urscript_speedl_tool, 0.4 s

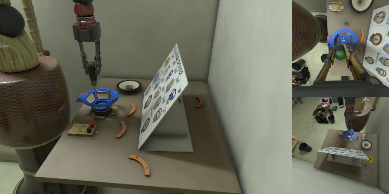R -218 329 812, -1 100 1, 100 1 -1, 31. Camera 539, 0 49 87, 100 1 0

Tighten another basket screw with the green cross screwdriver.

speedl(in_tool([0.002, 0.001, -0.010, 0.00, -0.01, 1.69]), a=5)
rq_move(213)
